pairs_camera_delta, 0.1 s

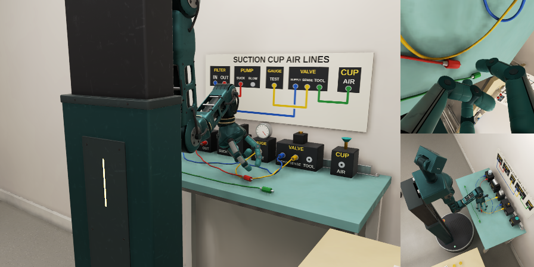R 156 103 1136, 48 83 -27, 47 -51 -72, 35, tips 0 30 107, 21 12 153, -21 12 153. Base. Camera 376, 0 -98 -20

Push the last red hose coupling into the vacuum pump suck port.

position x=+0 y=+21 z=-6 rotation rx=-2.8 ry=+3.5 rz=+2.9 grip=-1 thumb thumb_x=+0 thumb_y=+0 thumb_z=-1 index index_x=+0 index_y=-1 index_z=-1 middle middle_x=+0 middle_y=+0 middle_z=+0 | base forward=+0 left=+0 turn_left=+0.0
